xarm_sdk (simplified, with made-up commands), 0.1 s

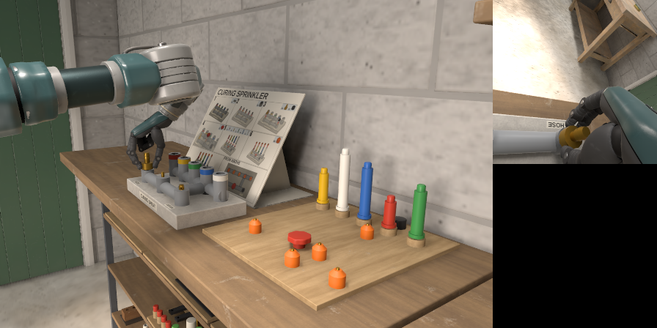R 497 -459 83, 0 1 -100, 22 98 1, 22, tips 15 29 124, 24 65 125, 6 66 125, -10 43 56, -22 42 51. Base. Camera -563 -398 322, 93 -29 -23, -30 -95 0
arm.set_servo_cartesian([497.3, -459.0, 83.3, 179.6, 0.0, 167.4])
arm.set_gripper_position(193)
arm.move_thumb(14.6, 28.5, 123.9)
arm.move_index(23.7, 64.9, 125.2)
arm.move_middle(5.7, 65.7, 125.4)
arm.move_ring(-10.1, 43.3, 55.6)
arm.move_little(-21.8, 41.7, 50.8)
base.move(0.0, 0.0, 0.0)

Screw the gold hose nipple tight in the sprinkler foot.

arm.set_servo_cartesian([497.9, -458.9, 82.5, 179.6, 0.1, 167.5])
arm.set_gripper_position(209)
arm.move_thumb(14.8, 27.2, 124.0)
arm.move_index(23.8, 66.2, 125.4)
arm.move_middle(5.7, 66.9, 125.5)
arm.move_ring(-10.4, 42.8, 55.6)
arm.move_little(-21.4, 41.7, 50.8)
base.move(-0.1, 0.0, 0.0)
